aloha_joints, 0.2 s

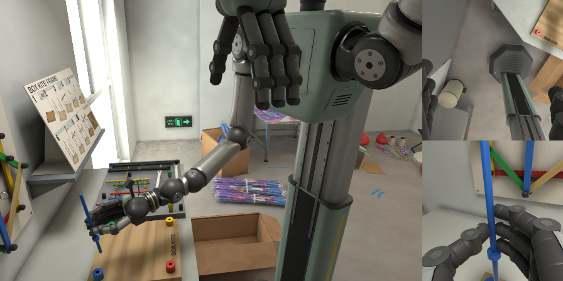R joints -1 3 -25 86 17 -1 94, 648 -79 179, 98 14 -12, 15 -99 1, 2, tips 0 -11 145, 23 9 147, 0 9 147, -23 9 147. L joints 163 35 -138 112 -76 51 -122, 441 260 603, 0 0 -100, 0 -100 0, 126, tips 0 76 145, 23 -74 147, 0 -74 147, -23 -74 147. Torso joints 913. Base. Camera 658 570 670, -44 -81 -38, -88 47 2
[2.842, 0.613, -2.408, 1.952, -1.326, 0.894, -2.129, 1.00, 0.000, 0.076, 0.145, 0.023, -0.074, 0.147, 0.000, -0.074, 0.147, -0.023, -0.074, 0.147, -0.022, 0.052, -0.443, 1.492, 0.292, -0.009, 1.635, 0.02, 0.000, -0.011, 0.145, 0.023, 0.009, 0.147, 0.000, 0.009, 0.147, -0.023, 0.009, 0.147, 0.913, 0.000, 0.000, 0.000]

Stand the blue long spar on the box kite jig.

[2.843, 0.614, -2.406, 1.955, -1.326, 0.895, -2.127, 1.00, 0.000, 0.076, 0.145, 0.023, -0.074, 0.147, 0.000, -0.074, 0.147, -0.023, -0.074, 0.147, 0.026, -0.021, -0.448, 1.313, 0.344, 0.187, 1.631, 0.00, 0.000, 0.009, 0.134, 0.023, -0.003, 0.142, 0.000, -0.003, 0.142, -0.023, -0.003, 0.142, 0.913, 0.000, 0.000, 0.000]
